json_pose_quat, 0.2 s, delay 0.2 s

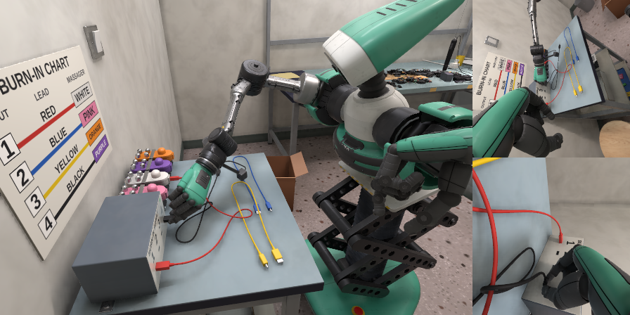R 688 87 52, 76 -8 -65, 13 99 3, 2, tips 15 36 124, 15 61 127, 7 45 63, -10 43 56, -22 42 51. L 381 401 244, 40 13 -91, -34 94 -1, 14, tips 15 -27 124, 15 -68 126, 6 -44 74, -10 -41 66, -22 -39 60. Base. Camera 637 606 489, -19 -85 -49, -97 24 -4
{"right": {"position": [0.688, 0.087, 0.052], "rotation": [0.421, 0.063, 0.905, -0.014], "gripper": 0.002, "thumb": [0.015, 0.036, 0.124], "index": [0.015, 0.061, 0.127], "middle": [0.007, 0.045, 0.063], "ring": [-0.010, 0.043, 0.056], "little": [-0.022, 0.042, 0.051]}, "left": {"position": [0.381, 0.401, 0.244], "rotation": [0.213, -0.170, 0.962, 0.031], "gripper": 0.014, "thumb": [0.015, -0.027, 0.124], "index": [0.015, -0.068, 0.126], "middle": [0.006, -0.044, 0.074], "ring": [-0.010, -0.041, 0.066], "little": [-0.022, -0.039, 0.060]}, "base": [0.000, 0.000, 0.000]}

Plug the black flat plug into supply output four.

{"right": {"position": [0.688, 0.086, 0.051], "rotation": [0.421, 0.063, 0.905, -0.015], "gripper": 0.004, "thumb": [0.016, 0.034, 0.124], "index": [0.016, 0.062, 0.127], "little": [-0.022, 0.042, 0.052]}, "left": {"position": [0.380, 0.400, 0.244], "index": [0.015, -0.067, 0.126], "ring": [-0.010, -0.041, 0.065], "little": [-0.021, -0.039, 0.059]}}
